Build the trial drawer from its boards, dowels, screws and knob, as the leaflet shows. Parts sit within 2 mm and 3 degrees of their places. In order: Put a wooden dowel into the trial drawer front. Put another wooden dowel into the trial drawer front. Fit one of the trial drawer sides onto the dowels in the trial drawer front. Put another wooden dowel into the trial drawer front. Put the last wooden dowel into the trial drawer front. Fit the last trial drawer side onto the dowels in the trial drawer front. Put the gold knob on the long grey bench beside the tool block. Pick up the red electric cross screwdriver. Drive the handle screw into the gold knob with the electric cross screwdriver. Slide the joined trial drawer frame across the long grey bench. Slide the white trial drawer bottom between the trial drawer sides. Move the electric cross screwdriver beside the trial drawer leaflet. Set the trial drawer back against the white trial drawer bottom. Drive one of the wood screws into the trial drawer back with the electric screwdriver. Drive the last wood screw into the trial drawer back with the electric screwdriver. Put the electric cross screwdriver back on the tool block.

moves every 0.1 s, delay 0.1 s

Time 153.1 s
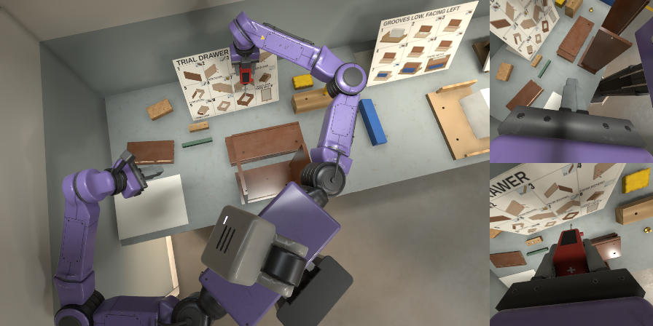C576 R497721392500600500599500512046e573677355 L436696292551578536556502417000e396688198

L499499496 B485499558
B483499566
R499498498 B481499572
B479499578
L501500499 B478498582
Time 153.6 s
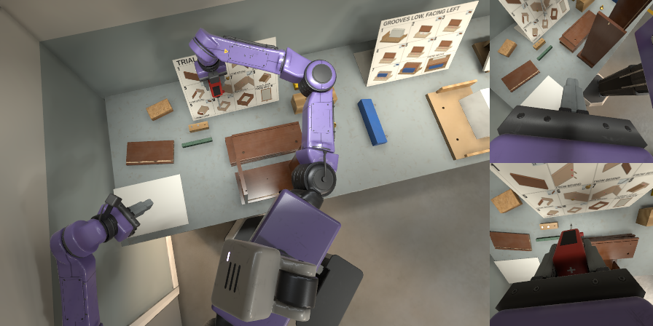C576 R468721377500600501594500533046e552677358 L430696266542578547572502431000e411688167

B478498584
B478498583
L500500499 B478498580
B479498577
B481499571
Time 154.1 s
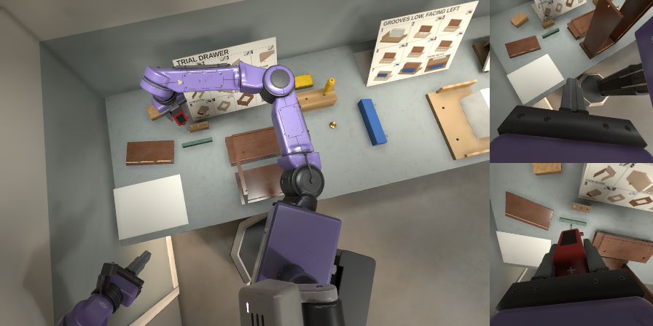C576 R437721347500600501581499559046e523677354 L433696230527578557589503455000e442688131

B483499563
B485499555
L500500501 B488499546
R501499501 B491499534
L500500502 B495500521
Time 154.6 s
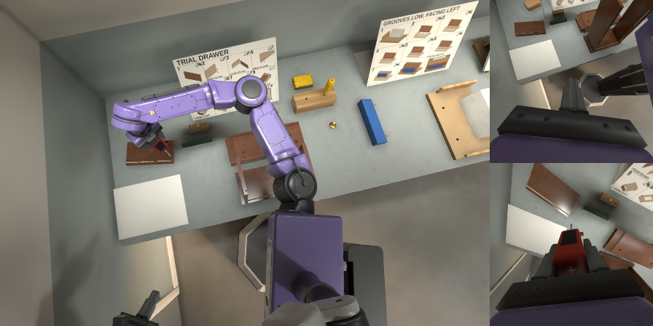C576 R421721323500600501567499574046e502677345 L441696207514578561596503474000e472688110

B497500509
R501500503 B494500500
B484500495
B472500491
R506495499500500501500 B460500487
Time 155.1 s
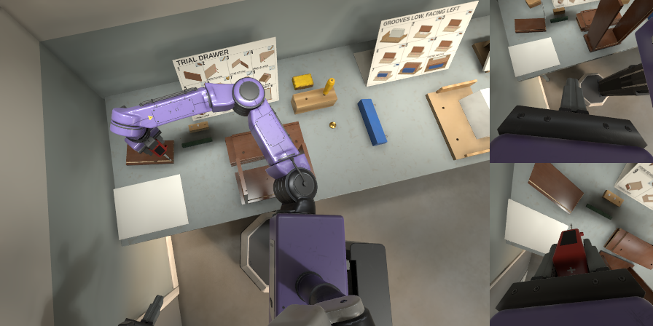C576 R423722321501600501566499576046e502677344 L444697206514578561597502476000e480688108

R507494499 B450501483
B442501480
B436501479
L501500501 B431501479
B429501477
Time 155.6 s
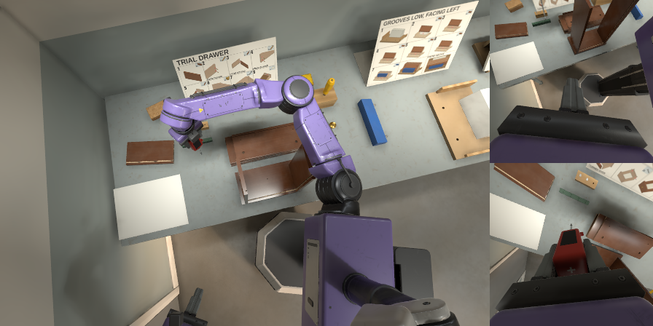C576 R458721327500600501570500571046e535677345 L473696211517578561595502470000e499688111

R502498499 L502499499 B429502478
B431501479
B436501481
B443501483
R497500499 B451501484
